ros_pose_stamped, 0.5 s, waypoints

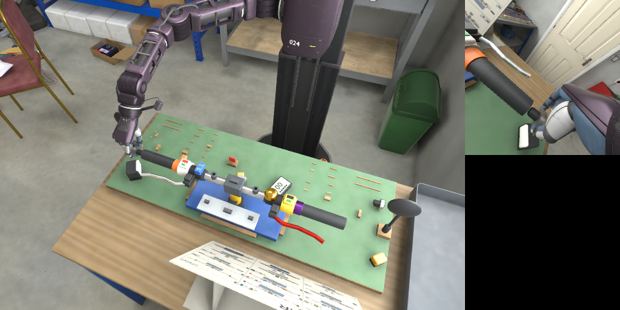R 656 -363 1001, 0 1 -100, 100 1 0, 15, tips 12 20 104, 12 59 105, 5 38 52, -9 36 47, -18 35 43. Base. Camera 1042 162 1725, -53 -27 -80, -39 92 -5
pose: {position: {x: 0.6556, y: -0.3633, z: 1.0013}, orientation: {x: -0.704, y: -0.710, z: -0.003, w: 0.000}}
gripper: {position: 0.0154}
thumb: {thumb_x: 0.0119, thumb_y: 0.0203, thumb_z: 0.1041}
index: {index_x: 0.0120, index_y: 0.0590, index_z: 0.1049}
middle: {middle_x: 0.0053, middle_y: 0.0375, middle_z: 0.0523}
ring: {ring_x: -0.0087, ring_y: 0.0360, ring_z: 0.0468}
little: {little_x: -0.0182, little_y: 0.0349, little_z: 0.0431}
base: {forward: 0.0000, left: 0.0000, turn_left: 0.000}

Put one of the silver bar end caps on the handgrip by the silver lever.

pose: {position: {x: 0.6557, y: -0.3561, z: 1.0012}, orientation: {x: -0.708, y: -0.707, z: -0.003, w: 0.001}}
gripper: {position: 0.0006}
thumb: {thumb_x: 0.0142, thumb_y: 0.0397, thumb_z: 0.0983}
index: {index_x: 0.0151, index_y: 0.0390, index_z: 0.0989}
middle: {middle_x: 0.0053, middle_y: 0.0376, middle_z: 0.0522}
ring: {ring_x: -0.0090, ring_y: 0.0354, ring_z: 0.0471}
little: {little_x: -0.0177, little_y: 0.0340, little_z: 0.0437}
base: {forward: -0.0001, left: 0.0001, turn_left: 0.000}
